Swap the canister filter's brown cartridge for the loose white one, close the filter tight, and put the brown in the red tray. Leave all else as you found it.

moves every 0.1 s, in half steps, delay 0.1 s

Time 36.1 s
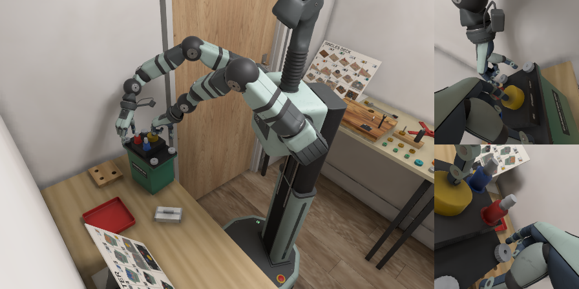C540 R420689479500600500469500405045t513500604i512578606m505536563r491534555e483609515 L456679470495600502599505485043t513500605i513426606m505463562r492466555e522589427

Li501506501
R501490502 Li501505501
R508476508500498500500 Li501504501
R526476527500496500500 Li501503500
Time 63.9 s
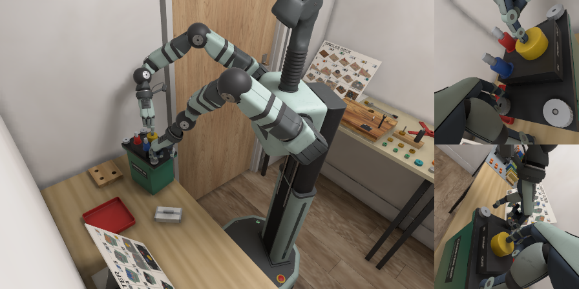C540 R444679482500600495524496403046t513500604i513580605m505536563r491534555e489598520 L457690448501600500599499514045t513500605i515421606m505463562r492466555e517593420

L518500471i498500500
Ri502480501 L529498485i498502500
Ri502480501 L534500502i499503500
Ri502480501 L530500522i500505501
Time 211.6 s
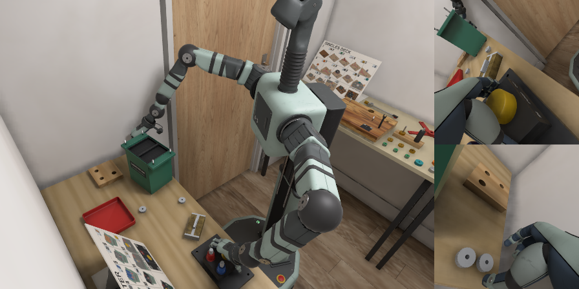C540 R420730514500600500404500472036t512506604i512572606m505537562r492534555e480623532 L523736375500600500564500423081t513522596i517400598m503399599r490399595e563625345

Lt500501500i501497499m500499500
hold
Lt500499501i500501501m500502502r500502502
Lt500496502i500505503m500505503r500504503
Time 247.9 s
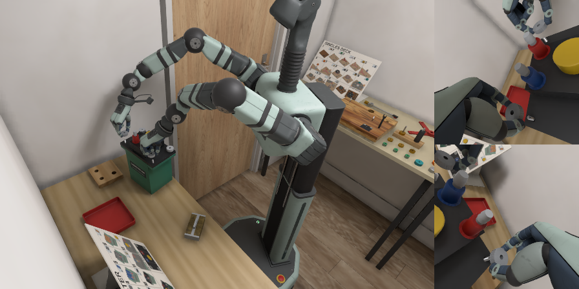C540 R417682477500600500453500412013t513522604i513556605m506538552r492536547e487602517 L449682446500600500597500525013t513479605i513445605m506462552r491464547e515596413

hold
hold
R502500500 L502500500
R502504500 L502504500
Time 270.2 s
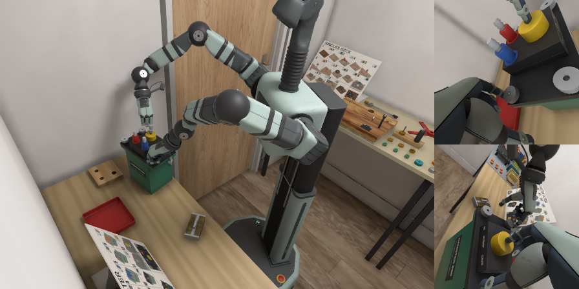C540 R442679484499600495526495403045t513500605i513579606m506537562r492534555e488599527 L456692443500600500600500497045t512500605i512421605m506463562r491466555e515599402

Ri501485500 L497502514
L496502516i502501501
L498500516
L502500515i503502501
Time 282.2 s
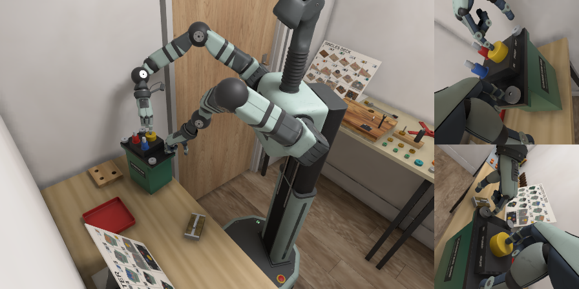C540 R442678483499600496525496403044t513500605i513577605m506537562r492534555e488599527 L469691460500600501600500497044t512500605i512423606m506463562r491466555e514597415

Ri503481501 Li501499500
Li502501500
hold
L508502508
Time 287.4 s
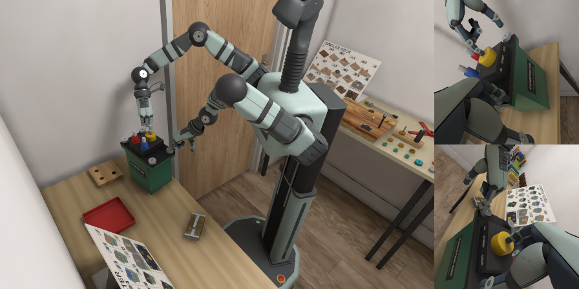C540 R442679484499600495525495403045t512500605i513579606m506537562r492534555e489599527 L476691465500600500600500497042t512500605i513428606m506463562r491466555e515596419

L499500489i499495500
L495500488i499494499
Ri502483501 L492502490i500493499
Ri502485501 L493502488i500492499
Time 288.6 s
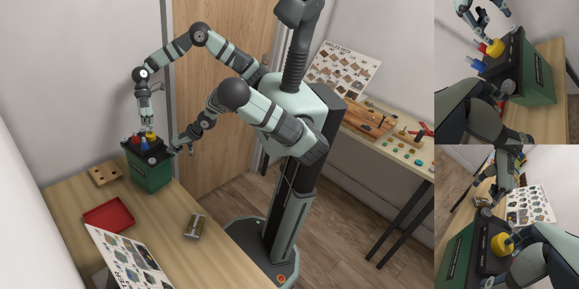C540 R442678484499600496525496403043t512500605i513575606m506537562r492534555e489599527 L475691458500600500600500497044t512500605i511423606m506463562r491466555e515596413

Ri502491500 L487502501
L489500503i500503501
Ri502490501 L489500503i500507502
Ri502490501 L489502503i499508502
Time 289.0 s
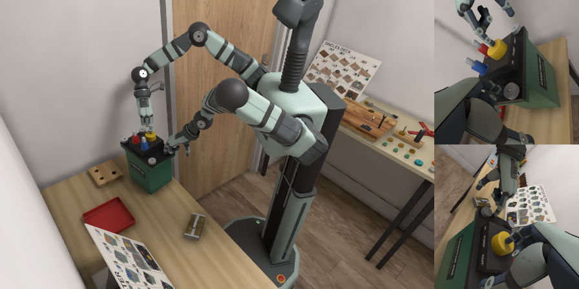C540 R442678484500600495526496403044t512500605i513577605m506537562r492534555e488599527 L472691458500600500600500497049t512500605i513413603m506463562r491466555e515597412

Ri502491501 L492502506i500505501
L496500509
L498500510
Ri501491502 L497500512
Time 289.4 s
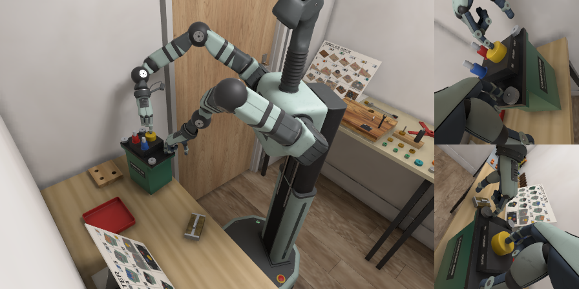C540 R441679484500600496525496403044t513500605i513577605m506537562r492534555e488599527 L470691460500600500600500497045t512500605i512420605m506463562r491466555e514597414

Ri501492502 L497500514i501501501
L500502515i502502501
Ri501493501 L503502511
Ri501492501 L506502508i501505501
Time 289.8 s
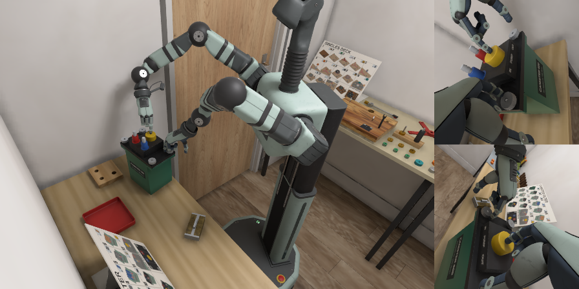C540 R442678484500600496525496403045t513500605i513578606m506537562r492534555e489599527 L470691462500600500600500497047t512500605i512418605m506463562r491466555e514598416

L508500508
L508500508i502507501
L510502511i502509501
L512500511
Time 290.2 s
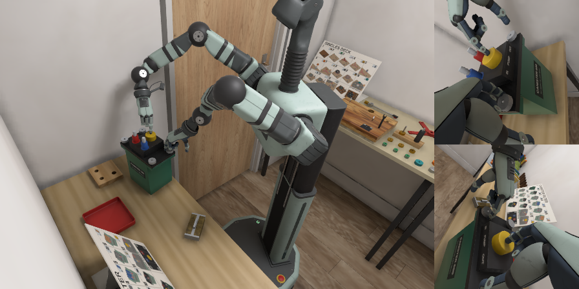C540 R441678485500600495526496403045t513500605i513578606m506537562r492534555e489599527 L471691464500600500600500498048t512500605i511416604m506463562r491466555e514598418

Ri500492500 L514500510i503512502
L512500501i501510501
L513502497
L509502496i499504500
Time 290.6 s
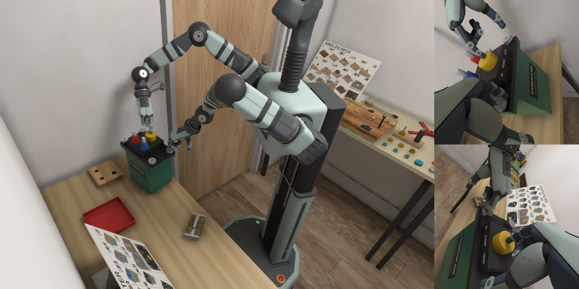C540 R442679485500600495526496403046t513500605i512579605m506537562r492534555e489599527 L473691466500600500600500497043t512500605i515425606m506463562r491466555e515597419

L507502498i498501500
L507500496i498499500
L506500491i499495500
Ri501492502 L505500489i499494500
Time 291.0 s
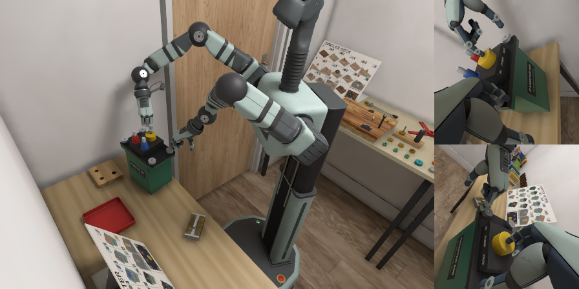C540 R442679485500600496526496403045t513500605i512578605m506537562r492534555e488599527 L475691466500600500600500497042t512500605i513428606m506463562r491466555e515597420

L505502487i500495500
Ri502492502 L503502486i499495499
L498500483e497502487
L494500482i498496499
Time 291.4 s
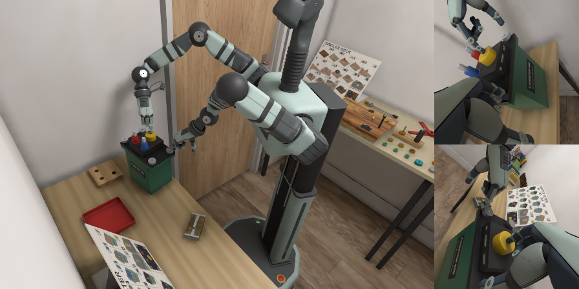C540 R442679485499600495526496403046t513500605i512579605m506537562r492534555e488600527 L477691465500600500600500497044t512500605i514423606m506463562r491466555e515596418

Ri502490502 L493500480
L491502477i497494499
Ri502489501 L490502475i495494499
R497502495500500500500 L499502496500500500500i494493498
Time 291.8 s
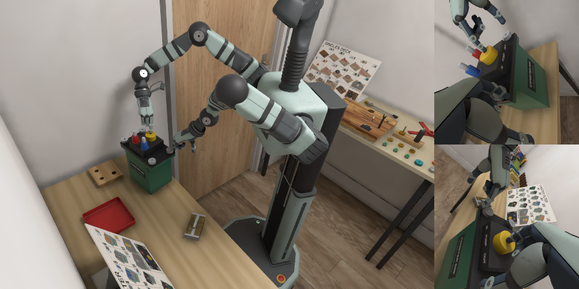C540 R442679485499600495525496403046t513500605i512580606m506537562r492534555e488599527 L477691463500600501600500496043t512500605i517425606m506463562r491466555e515596415

Ri503488501 L498502500i493492498
Li494492497
Ri500498500 Li494490497
Ri499500500
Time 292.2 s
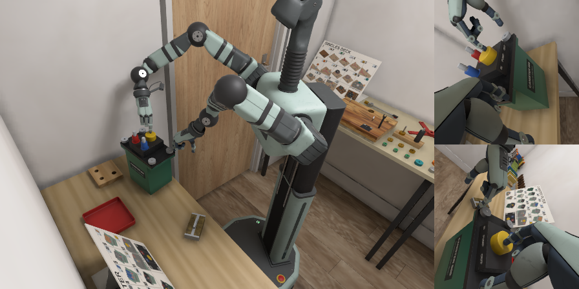C540 R441678484500600493526494404042t512500605i515572606m506537562r492534555e488600528 L477691464501600501600500495043t512500605i514425606m506463562r491466555e515596415

Ri499501500 Li494490497
Ri499501500 L496496491i495490497
Ri499501500 L496482491i496489497
R501504496i499501500 L490470491
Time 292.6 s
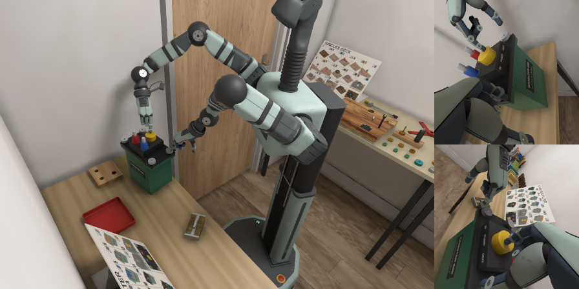C540 R441678485500600494525495403043t512500605i513575606m506537562r492534555e489599528 L477691464501600501600499495044t512500605i511424605m506463562r491466555e515596416

L470472495i498489498
Ri499501500 L455482497i499491499
Ri499502499 L463494501i503504502
Ri499503499 L477500500i503508502
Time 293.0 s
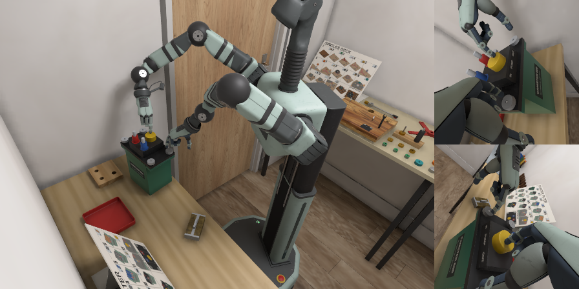C540 R441678484500600495526495403044t513500605i513576606m506537562r492534555e489599528 L472686463500600501600500496049t512500605i509413603m506463562r491466555e516594414

L492500500i503508502
hold
Ri498502500
hold
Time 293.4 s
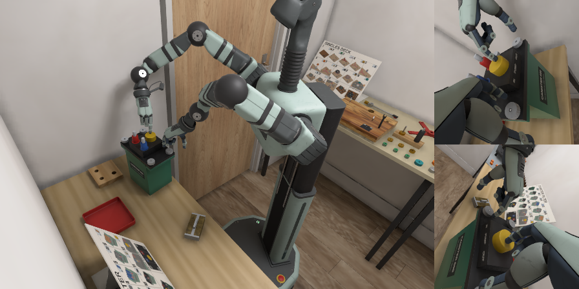C540 R441679485500600495526495403045t513500605i513577605m506537562r492534555e489599528 L468686463501600501600499496045t512500605i512421605m506463562r491466555e516595414

hold
Ri499502499
hold
L504500499
Ri500501500
hold
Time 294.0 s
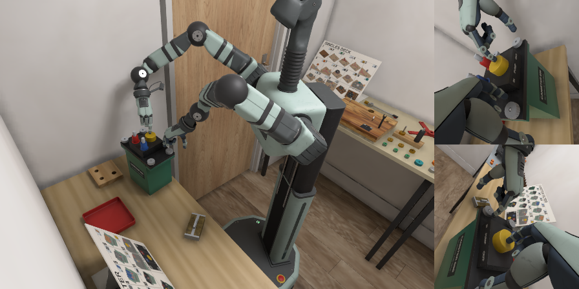C540 R441679485500600495526495403046t513500605i512579605m506537562r492534555e489599528 L469686463500600501600500496045t512500605i513422606m506463562r491466555e516595415

hold
R502500499 L502498499
R500492500502504500500 L502490499
R496486501502510500500 L503478497
R491484504502520500500i500499500 L505464497
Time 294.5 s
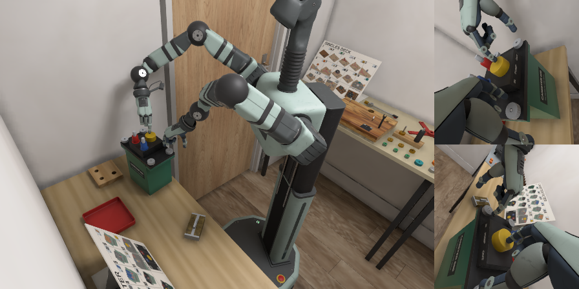C540 R440678485500600495523496403046t513500605i512580605m506537562r492534555e489598528 L468685463500600501600500496045t512500605i513422606m506463562r491466555e516594415

R488488507502528500500 L502456500
R485494509502530499500 L485458511
R482498508502532499500 L466466522498502500500
R479500509502534500500 L449480529498504500500
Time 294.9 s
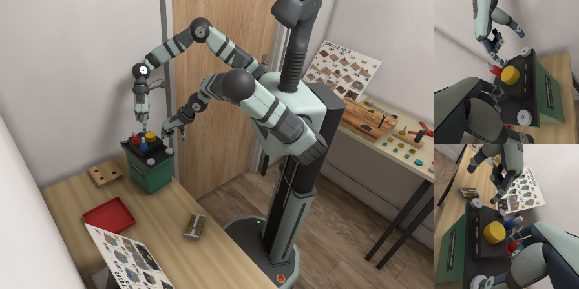C540 R437676487500600497503497400045t513500605i512579605m506537562r492534555e491596529 L466676465500600501600500496045t512500605i513422606m506463562r491466555e519591414

R479502509502534500500 L445492529500504500500
R482500508502534500500 L454502526500504502500
R484498506502534500500 L466510518500504502500
R485500509504534499500 L485516509
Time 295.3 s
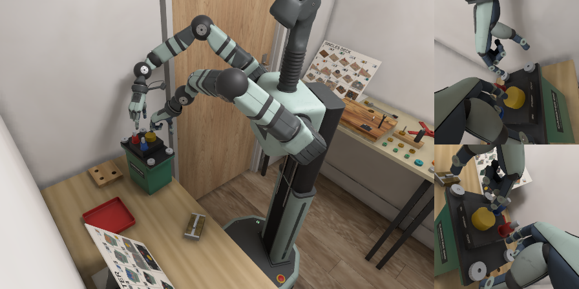C540 R432677489500600498477498403045t513500605i512579605m506537562r492534555e493593529 L454675471500600500600500492045t512500605i513422606m506463562r491466555e517594421

R489504512504532499500 L500518502502500500500
R501514519502530500500 L505518497
R513526524502526500500 L507516498
R517540521500514500500 L509518498
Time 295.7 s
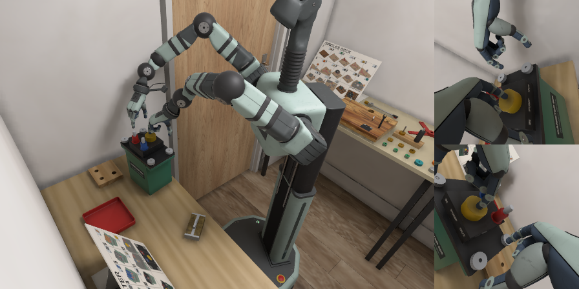C540 R430679493500600500454500411045t513500605i512579605m506537562r492534555e495591528 L453678472500600501600500492045t512500605i513421606m506463562r491466555e515597423

R515550514500504500500 L507522498
R507548506 L505526497
R500538500 L505530495i501503500
R499520498 Li501504501
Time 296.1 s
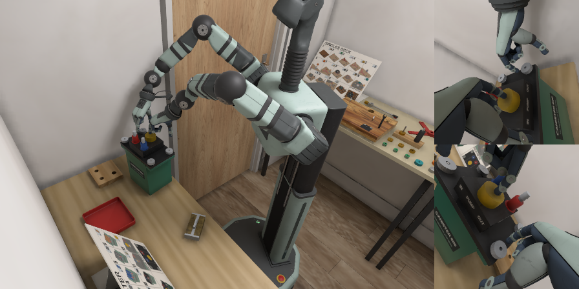C540 R433689496500600500450501413045t513500605i512579605m506537562r492534555e493593529 L454679473497600501600504492046t512500605i511419605m506463562r491466555e515597422

R497506497 L505528495i502505501
hold
Li502507501
hold
Li502507502
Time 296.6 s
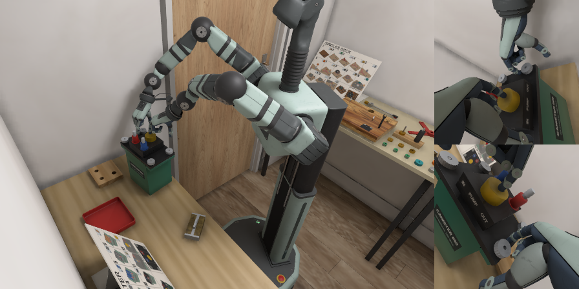C540 R433690496500600501450501413045t513500605i512579605m506537562r492534555e491595528 L454679472495600501600505492046t512500605i512418604m506463562r491466555e515597422

R498502500 Li502508502
R496502499 Li502508502
Li502509502
L505528497
Li502510502
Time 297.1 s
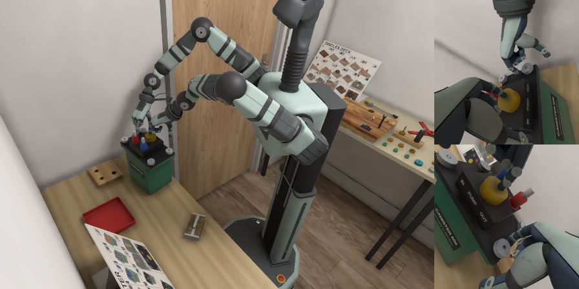C540 R433691495500600501450501413045t513500605i512579605m506537562r492534555e491595528 L454679472495600501600505492046t512500605i512420605m506463562r491466555e515597422

hold
R500494500
R500482500 Li502510501
R502480499500504500500
R509488498500508500500
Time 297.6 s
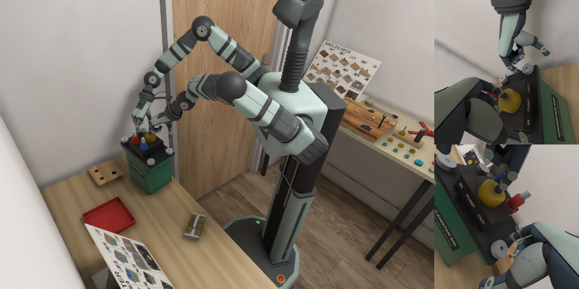C540 R433688496500600500450500413045t513500605i512579605m506537562r492534555e492594529 L454679472495600501600505492046t512500605i512420605m506463562r491466555e515597422

R509502498500508500500 Li502510501
R505514497
R500518498
hold
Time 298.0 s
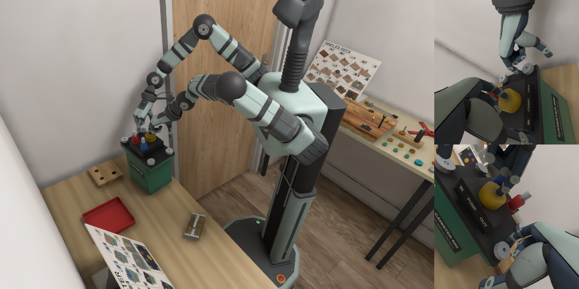C540 R435689495500600500446500416045t513500605i512579605m506537562r492534555e493593528 L454679472495600501600505492046t512500605i513420605m506463562r491466555e515597422

Li502511502
hold
hold
R495500519 Li502511501
R492502541
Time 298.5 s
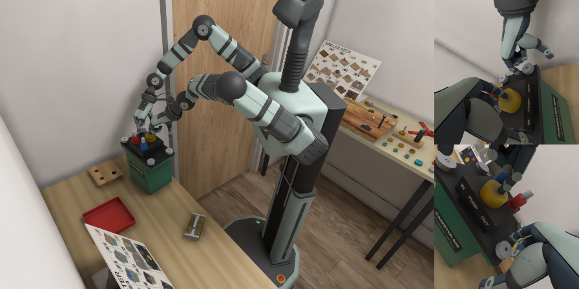C540 R434690496500600500447500415045t513500605i512579605m506537562r492534555e493593528 L454679472495600502600505492046t512500605i513420606m506463562r491466555e515597422

R501502546
R517502537i501497501
R531500522 Li501511501
R541500502i502494502
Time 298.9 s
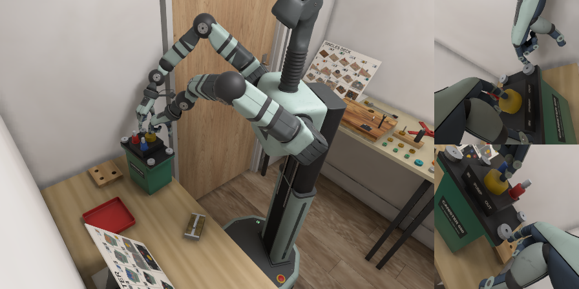C540 R436690504500600500446500416047t513500605i511582604m506537562r492534555e494593533 L453679472495600502600505493045t512500605i513422605m506463562r491466555e515597422

R536500480i503495501
R521500466i501499500
R502500461i500501500
R484500465
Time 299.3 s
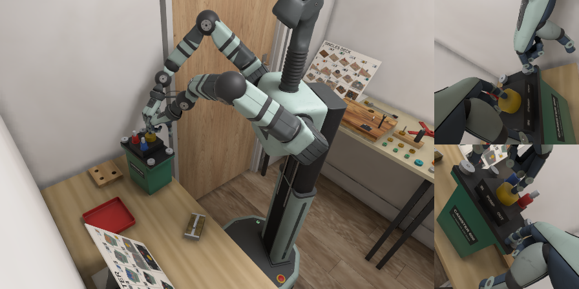C540 R442690500500600500447500415044t513500605i513577606m506537562r492534555e496590532 L454679472495600501600505492045t512500605i513421605m506463562r491466555e515597422

R470502480
R463502499i499503499
R465500518
R471502534
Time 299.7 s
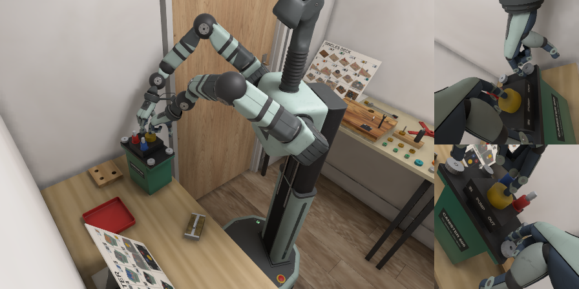C540 R436690497500600500447500415046t512500605i515581605m506537562r492534555e494592529 L454679472495600502600505492046t512500605i513420605m506463562r491466555e515597422

R492502539i497497500 Li501513501
R515502539i498494501
R533500525i499493501
R540500504i501492502
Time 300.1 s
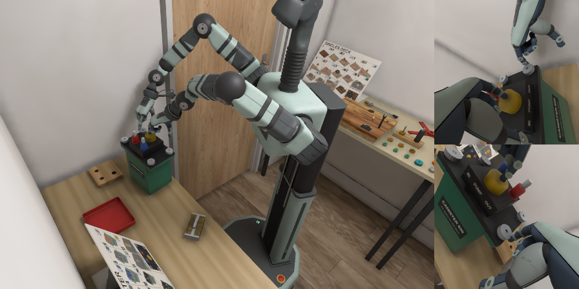C540 R436690504500600500446500416047t512500605i510583604m506537562r492534555e494593533 L453679472495600502600505492045t512500605i512422605m506463562r491466555e515597422

R535500482i502494501
R523500467i502499501
R503500462i501502500
R484502467
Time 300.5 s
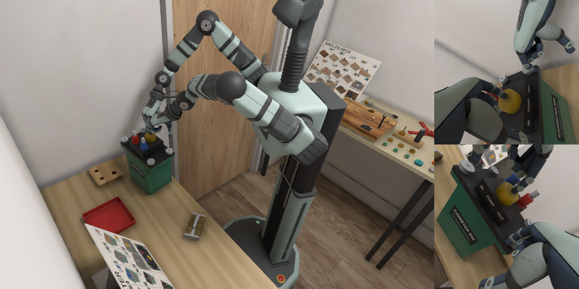C540 R442690500500600500447500416043t513500605i512575606m506537562r492534555e496590531 L453679472495600501600505492045t512500605i512421605m506463562r491466555e515597422

R469502482i500505499
R463500499 Li502513502
R465500518i499504499
R473502532
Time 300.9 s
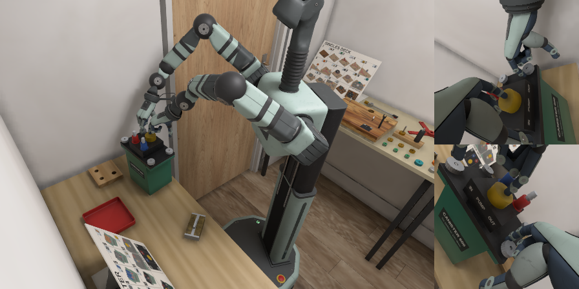C540 R436690497500600500447500415046t512500605i514581605m506537562r492534555e494592529 L454679472495600502600505492045t512500605i513421605m506463562r491466555e515597422

R492502539i497498500
R513502538i498495501 Li501513501
R530502526i499492502
R541500508i501491502
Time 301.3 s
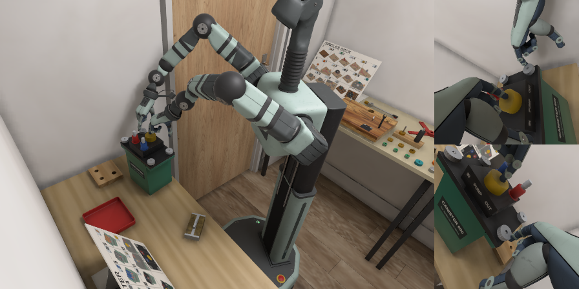C540 R435690504500600500446500416048t513500605i510585604m506537562r492534555e494593532 L453679472495600502600505492045t512500605i513422606m506463562r491466555e515597422

R539502485i503492502
R525500465i503497501
R503500462i501501500
R484500465 Li502512501
